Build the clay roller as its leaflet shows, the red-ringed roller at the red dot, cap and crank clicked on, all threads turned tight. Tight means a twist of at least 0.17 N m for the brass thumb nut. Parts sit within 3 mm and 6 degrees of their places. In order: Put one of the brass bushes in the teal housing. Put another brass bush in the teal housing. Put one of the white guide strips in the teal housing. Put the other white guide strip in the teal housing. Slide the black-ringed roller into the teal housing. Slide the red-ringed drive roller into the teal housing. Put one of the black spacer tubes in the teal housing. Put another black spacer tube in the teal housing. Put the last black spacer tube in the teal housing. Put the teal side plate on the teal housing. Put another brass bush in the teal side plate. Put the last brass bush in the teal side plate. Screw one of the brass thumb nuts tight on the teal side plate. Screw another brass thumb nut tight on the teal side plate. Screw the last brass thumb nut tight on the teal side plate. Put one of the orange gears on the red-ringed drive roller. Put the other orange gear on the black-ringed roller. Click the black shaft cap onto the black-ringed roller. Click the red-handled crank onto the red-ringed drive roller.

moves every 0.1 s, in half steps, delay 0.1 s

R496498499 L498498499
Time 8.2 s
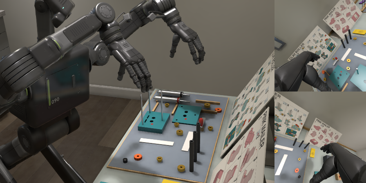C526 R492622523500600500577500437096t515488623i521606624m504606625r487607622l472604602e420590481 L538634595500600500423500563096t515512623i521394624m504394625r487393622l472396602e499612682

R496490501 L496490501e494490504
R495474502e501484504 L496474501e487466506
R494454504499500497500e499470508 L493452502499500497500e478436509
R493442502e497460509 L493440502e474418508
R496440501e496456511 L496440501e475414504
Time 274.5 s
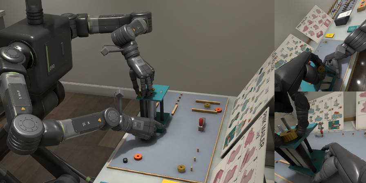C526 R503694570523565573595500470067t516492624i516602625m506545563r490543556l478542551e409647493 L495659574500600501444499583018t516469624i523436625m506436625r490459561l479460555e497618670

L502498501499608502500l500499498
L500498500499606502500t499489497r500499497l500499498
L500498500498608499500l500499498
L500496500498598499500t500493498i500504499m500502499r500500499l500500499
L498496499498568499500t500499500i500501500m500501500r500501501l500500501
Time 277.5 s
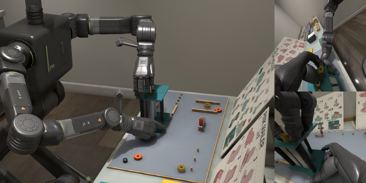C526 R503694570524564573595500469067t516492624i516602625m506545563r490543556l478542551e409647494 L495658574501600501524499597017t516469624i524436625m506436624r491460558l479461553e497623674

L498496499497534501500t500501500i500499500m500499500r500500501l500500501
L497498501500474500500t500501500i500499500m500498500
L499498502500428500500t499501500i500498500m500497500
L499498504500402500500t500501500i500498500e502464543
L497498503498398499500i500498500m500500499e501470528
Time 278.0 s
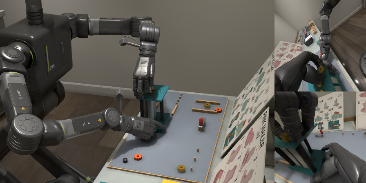C526 R503694570523564573595500470067t515492624i516602625m506545563r490543556l478542551e409647494 L496658574500600501519499598022t515471625i524434625m506434625r491460559l479460554e497624672

L495498502498396499500m500501500e500500500
L495498502498390499500t500501499
L497498501499384502500
L498498499500380500500i500501500
L498498499500378500500t499497500i500504500m500499500r499500507l500501506
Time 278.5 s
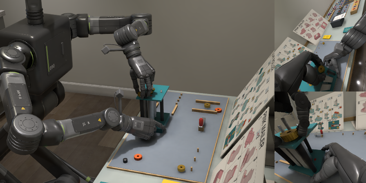C526 R503694570523564573595500470067t515492624i516602625m506545563r490543556l478542551e409647493 L495658575500600500437499577024t516472624i524433625m506434625r491460559l479460554e497621672

L496498501501376498500t499497501i500505500e487480396
L497498501501394498500i500505500
Lt500497501i499500500e489484445
L499498504500500500500t501497499i499502499m500501500
L501498504502560501500t501493497i499504498m500503499r500500497l501499498
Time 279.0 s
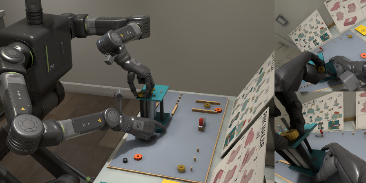C526 R502694570523564573595500470067t516492624i516602625m506545563r490543556l478542551e409647494 L495658574500600500401500513021t515470625i524436626m506433625r490460566l478461560e495618652

L502498505500596500500t501491497i499506499m500504499
L501498504500616500500t500490497i499507499m500504499l501499497e512512599
L501498504500618500500t500489497i499507498r500500497l501500497
L501498503500616500500m500503499
L501498503499614502500t499488497i499508498m500504499r500500497l500500498
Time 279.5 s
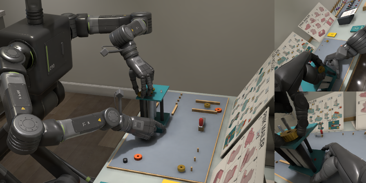C526 R503694570524564573595500469067t516492624i516602625m506545563r490543556l478542551e409647494 L495658574500600501439499579018t516469624i524436625m506435624r490460562l479460556e497619669

L502498501497608501500r500499497l500500498
L502496501497608501500
L502498501497606501500r500499497l500499498
L501498498497608501500
L501496498497586501500
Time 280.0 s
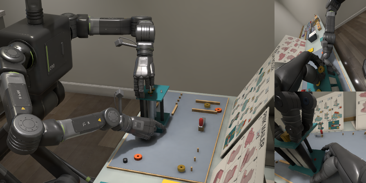C526 R503694570524564573595500469067t516492624i516602625m506545563r490543556l478542551e409647494 L495658575500600501520499598018t516469624i524437626m506435625r490459558l478460553e497624674

L498496499497550501500i499507498r500499499l500499498
hold
hold
Lt498492497i499505498m500502499r500499499
L500498500
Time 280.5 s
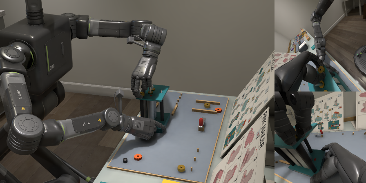C526 R503694570523564573595500470067t516492624i516602625m506545563r490543556l478542551e409647493 L495658574500600500549500587018t515469624i524437626m506436625r490458557l478459551e497627668

Lt499494498i500503499m500501499
L499498502500494500500t500498500i500501500m500501500
L499496502501480498500t501500500i500499500m500499500r500501501
L499498502501448498500t500501500i500499500m500499500e503482535
L499498504501416498500t500502500i500498500m500498500
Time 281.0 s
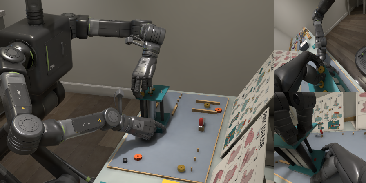C526 R503694570523564573595500470067t515492624i516602625m506545563r490543556l478542551e409647493 L495658574500600500542500591020t515471624i524436625m506435625r490458557l478459551e497627669

L498498506498398499500t500502500i500497500m500497500
Rt501526503 L496498505498396499500t501502500i500497500m500498500e500482523
L497498503497394501500m500501500
L496498501499390502500m500501500
L496498499500386500500t500501500
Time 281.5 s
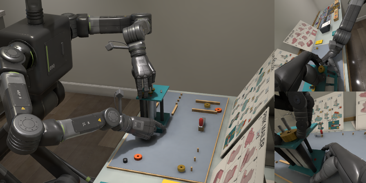C526 R503694570523565573595500470067t516492624i516602625m506545563r490543556l478542551e409647493 L495658575500600500463500593026t515473624i524432626m506433625r490459557l478459551e497621675

L498498499500382500500
L498496499498382499500t500495500i499506500m500504501r500501509l501502509
L499498502500380500500t500495500i499502500e485472397
L501498504501406498500m500499500e484460418
Lt500499500i500502500m500501500
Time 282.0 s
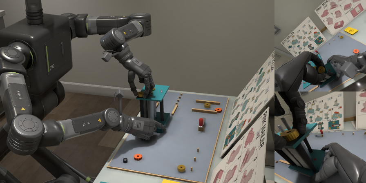C526 R503694570524564573595500470067t516492624i516602625m506545563r490543556l478542551e409647494 L495658574499600500403500525021t515471624i524435626m506435626r490460565l479461559e496617658

L499498504502512501500t501495499i499505499m500504499r500500499l500500499
L501498504502566501500t501491497i499508498m500507498r500500497l500500497
L501498504500600500500t501488496i499508498m500507497l501500497
L499498504500616500500t500490497i499506498m500505498r500500497
L499498504500616500500t499489497i499507498r500500497l501499498
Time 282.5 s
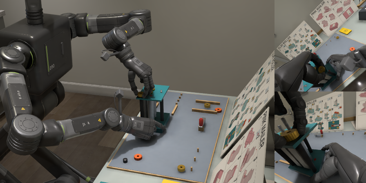C526 R503694570524564573595500470067t516492624i516602625m506545563r490543556l478542551e409647494 L495658574500600501411500545018t516470624i524436625m506437625r490460563l479461557e497615662

L499498502499616502500l500500498
L499498502497612501500r500500497l500500498
L502498501497610501500r500500497l500500498
L502498501497608501500
L500498500499608502500i499506498r500499498l500499498
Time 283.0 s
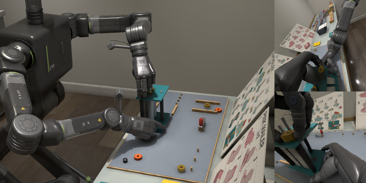C526 R503694570524564573595500469067t516492624i516602625m506545563r490543556l478542551e409647494 L495658575500600501489499599018t516469624i524436625m507436625r490460559l479460554e497620675

L500498500497602501500t500492498i499505499m500504499
L500496500497574501500t500497500i500502500m500501500r499500500l501500500
Lt500501500i500499500m500499500r500501501l500501501
L497498501501478498500i500499500m500498500
L497498503501432498500t499501500i500498500m500498500
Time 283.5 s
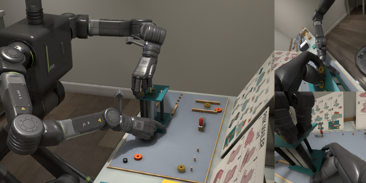C526 R503694570524564573595500470067t516492624i516602625m506545563r490543556l478542551e409647494 L496658574500600500545500589020t516471624i524435626m507436625r490460559l479460553e497626669

L497498503500402500500t500502500i500497500m500497500e502464543
L497498503498398499500e501480528
L497498503500396500500e499512502
L499498504500390500500
Rt499526503 L501500503500384500500m499504499e499508453
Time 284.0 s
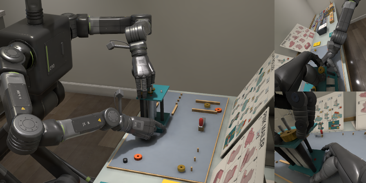C526 R503694570524564573595500470066t516492624i516602625m506545563r490543556l478542551e409647494 L495658574500600501472499596028t516473624i524432626m508428626r491460559l478460553e497622675

L501500503498380499500m499504499
L496498499498378499500t499495500i500505500m500504500r500500507l500501506e495474411
L496498501500376500500m500505500e489460397
L497498501501392498500i500506500m500505500
Lt500499499i499502499m500501499e489482441
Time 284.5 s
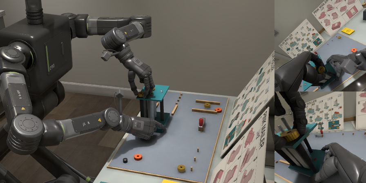C526 R503694570524564573595500470067t516492624i516602625m506545563r490543556l478542551e409647494 L495658574500600500405500531020t515470625i524436626m507435626r491460565l478461559e497620660

L497498503502492501500t502494498i499503499m500503498r499499499l501499499
L499498504502552501500t503489496i499505498m499505497r500500497l501499497
L501498504500594500500t502488497i499506498m499506498
L501498504500616500500i499507498r500500497l501500497e512510599
L501498503499618502500r500500497
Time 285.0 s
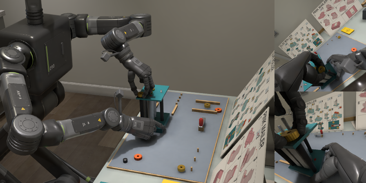C526 R503694570524564573595500469067t516492624i516602625m506545563r490543556l478542551e409647494 L495658574500600500413500549018t516469624i524436625m506436625r490460563l479460557e497618660

L499498502499616502500t499489497l500500498
L499498502499612502500r500500497l500500498
L500498500498610499500
L502496501497608501500r500499497l500499498
L502498501497606501500
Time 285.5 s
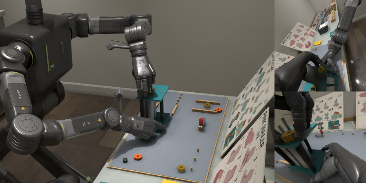C526 R503694570524564573595500469067t516492624i516602625m506545563r490543556l478542551e409647494 L495659574501600501486499599017t516469624i524436625m506436625r491460559l479460554e497622675

L500498500499608502500
L498496499498588499500t499489497r499499499l500499499
L498496499498552499500
L498496499498518499500
Lr500499499l500499499
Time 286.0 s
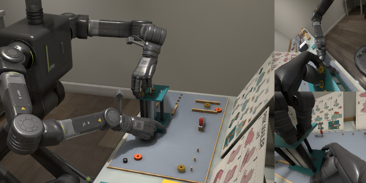C526 R503694570524564573595500470067t516492624i516602625m506545563r490543556l478542551e409647494 L495658574500600500548500588017t517469624i524436625m505437625r490459557l478459552e497627668

hold
Lt498491498i499505499m501503499
L499498502500494500500t499497500i500502500m500501500l500501500
L499498502500488500500t500501500i500499500m500499500r500501501l500501501
L499498504500484500500i500498500
L499498504500478500500t500502500i500498500m500498500
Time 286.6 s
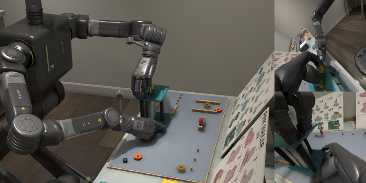C526 R503694570524564573595500469067t515492624i516602625m506545563r490543556l478542551e409647494 L495658574500600500546500589019t516470625i524436626m506436625r490458556l478459551e497627668

L499498504501452498500t500502500i500497500m500497500e502484530
L499498504501422498500t500503500
L499498504500402500500
L497498503497394501500r500500501l501500501e501494515
L497498503498392499500r500500502l501501502
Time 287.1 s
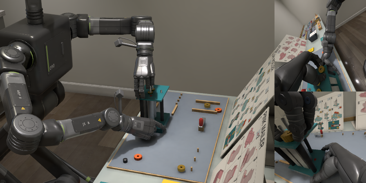C526 R503694570524564573595500469067t515492624i516602625m506545563r490543556l478542551e409647494 L495658574501600501502499600026t516474624i524432626m506433625r490459557l478459552e497623675

L496498501498386499500t499500500r500501504l501501504
L497498501500384500500m500499500l500500503
L498498499500384500500r500502503l500500503e496474420
L498498499500384500500r500500502
L497498501500384500500i499500500r500500502l500500502e484450399
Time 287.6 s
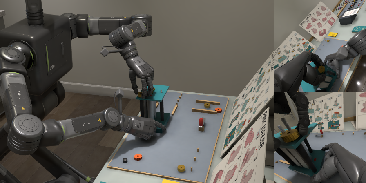C526 R503694570523564573595500470067t516492624i516602625m506545563r490543556l478542551e409647493 L495658575500600500423500564027t515474624i524432626m506432625r490460561l478460556e497621666

L497498501501408498500m501500500r500500502e484446418
L499496504503448499500r500500502l500500501
Lr500500502
L499498504t500499500i500501500r500499502l501501502
Lt500495500i500506500m500505500
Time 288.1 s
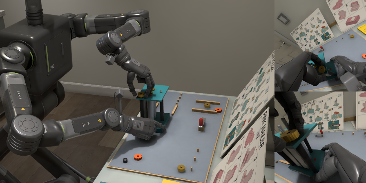C526 R503694570523564573595500470067t516492624i516602625m506545563r490543556l478542551e409647493 L495658574500600500400500510027t515474624i523432626m507432625r490460564l478460558e495613652

hold
Lt500495500i500501500m500505500
Lt500499500i500503499m499500500
Lt501488496i499509497m499505497r500500499l500500499
Lt502478492i498514496m499510496r500500497l500500497
Lt502474490i498516495m500512495
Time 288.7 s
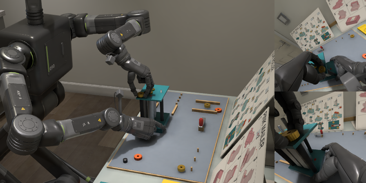C526 R503694570523564573595500470067t515492624i516602625m506545563r490543556l478542551e409647493 L495658574500600501400500510018t515469624i524435626m506436625r490460566l479461559e495613652

Li498516495r500500497
Lt502474490i498516495r500500497l501499498
Lm499512495l501499498
Lt503473489i497516494r500500497l501499498
Lt503471488i496517494m500513495r500500497l500500498
Lm500512495l500500498
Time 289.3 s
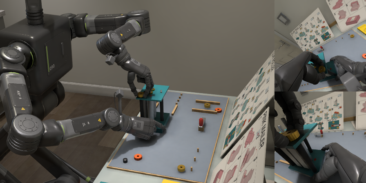C526 R502694570523564573595500470067t516492624i516602625m506545563r490543556l478542551e409647493 L495658574500600500400500510016t515468624i525437626m505438624r490460560l479459555e495613652

Lr500499497l500500498
Ll500500498
hold
hold
L501498504500526500500t502480493i499513496m501508497r499499499l500499499e505494527
L501498504500550500500t501481493m501507497
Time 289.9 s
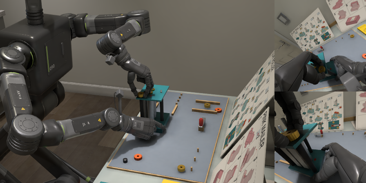C526 R502694570523564573595500470067t516492624i516602625m506545563r490543556l478542551e409647493 L495658574500600500400500510016t515468624i523436626m505438625r491459557l479460552e495613652

L501498504500568500500t502480493m500508497r499499499
L499498502500566500500t500481493m500506497r500498499
L499498502498546499500t500480493m500507497
Lt499477491i497515495m500507497r500499500
Lt499473489i497517494m500509496
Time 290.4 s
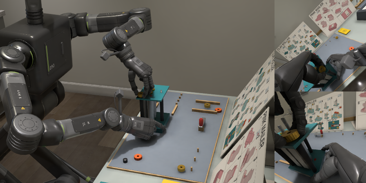C526 R503694570524565573595500469067t515492624i516602625m506545563r490543556l478542551e409647494 L495658575500600501414500551016t518469624i524436626m506439624r490457556l478458551e497613663

Lt499471488i497518493m500510495
hold
hold
L497498501500514500500
L497498501500528500500
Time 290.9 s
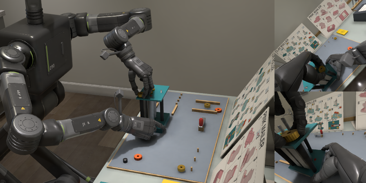C526 R503694570524564573595500469067t515492624i516602625m506545563r490543556l478542551e409647494 L495658575501600500415501552016t517468624i524436626m506439624r490457556l478458551e497614664

L499498502500536500500
L499496502500538500500e502500530
L497496501500538500500t499472488i497517494m499509496
L497496501500538500500
L497498501500538500500
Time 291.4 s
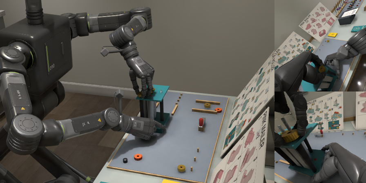C526 R502694570524564573595500469067t515492624i516602625m506545563r490543556l478542551e409647493 L495658574501600500433500574015t516468624i524436626m506439624r490457556l478458551e497614670

L499498502500536500500
L499496502500526500500
Li498519493m501510496
hold
hold
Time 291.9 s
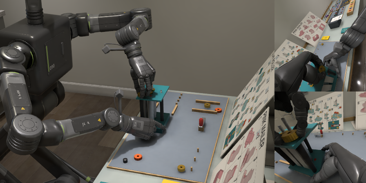C526 R502694570524564573595500469067t515492624i515602625m506545563r490543556l478542551e409647493 L495658575501600500449500586015t517468624i524436626m506439624r490457556l478458551e497616673

hold
L496498501499514502500t497474489i497518494m500508496
L496498501499528502500
L496498501500538500500t496475490i497517494m500508497
L496498501500536500500
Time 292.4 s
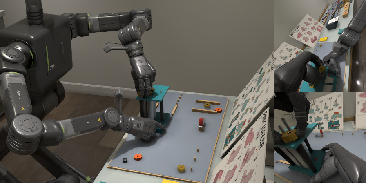C526 R502694570524564573595500469067t515492624i515602625m506545563r490543556l478542551e409647493 L495658575500600500458500591015t517468624i524436626m506439624r490457556l478458551e497616675

L496498501500526500500
hold
Lt497476490m500506497
Lt501478492m500505498
L494498500t501479492m500504498
Li498517494
hold
L499498502500500500500
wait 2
L497498501
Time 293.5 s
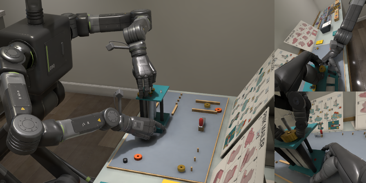C526 R502694570524564573595500469067t515491624i515601625m506545563r490543556l478542551e409647493 L496658575501600500471500596014t513467623i523435626m506441624r490457556l478458551e497618676

L499498502t502479492
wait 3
L496498501500496500500t501485495i499512496m500503499
L492498499500490500500t500496499i500504499m500501500
L492498499500486500500t500501500i500499500m500499500
L491498501500480500500t500501500i499498500m500499500
L491498501500458500500t501501500i499498500m500498500
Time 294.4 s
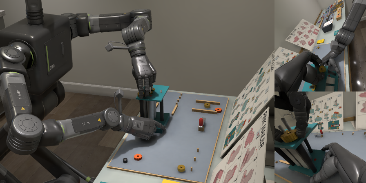C526 R503694570524564573595500469067t515491624i515601625m506545563r490543556l478542551e409647493 L496658574501600500467500594016t513469624i524435626m506440625r490457556l478458551e497617675

L493498502500436500500t501502500i500498500m500498500
L496498501500444500500t501505500i500496500m500495500r500501502l500501501
Lt502504500i500498500m501494500r500503503l500501503
L499498502i500500499m501494500r500502507l500501503
Lt502497501i501505500m501502501r500502509l501502508
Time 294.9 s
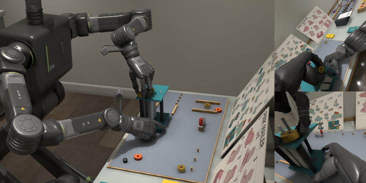C526 R502694570524564573595500470067t515492624i516601625m506545563r490543556l478542551e409647493 L495658574500600500436500577026t513474624i523430626m506434625r490458557l478459552e497616671

Lt501496501i501506500
Lt500496500m500505500
Lt500495500i500506500m500506500
Lt501492497i499505498m499504498r500500499l500499499
Lt502480493i498510496m499509495r500500497l500500498
Lt503470488i497514494m499514493l501500497
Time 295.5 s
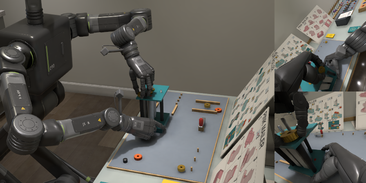C526 R503694570523564573595500470067t515491624i516601625m506545563r490543556l478542551e409647493 L495658574500600500436500577019t515470625i524437626m507436626r490460566l479461560e497616670

Lt503475491i498513496m500512495r500500497l501499497
Lt502481493i498510497m500509496r500500497l501499497
Lr500500497
Lr500500497l500500498
Lr500500497l500500498
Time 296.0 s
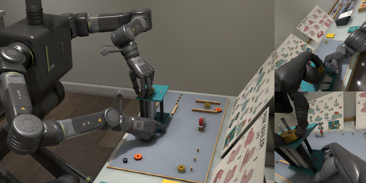C526 R503694570523564573595500470067t515492624i516601625m506545563r490543556l478542551e409647493 L495658574500600500436500577017t515469624i524437625m506437625r490460561l479460555e497616670

hold
Lr500499497l500499498
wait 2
Lr500499499l500499499
hold
L497496501
Lt501481494r499499499
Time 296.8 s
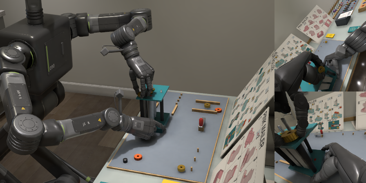C526 R503694570523564573595500470067t515492624i516601625m506545563r490543556l478542551e409647493 L495658574500600500436500577017t515469624i524437625m506437625r490459557l478458551e497616670

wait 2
Rt501527503 L499496502500520500500
L499496502500542500500
L499496502500556500500e500506530
L499496502497556501500t500477491i499512496m500510496r500499499
L497496501497538501500t499474490i498514495m500510496
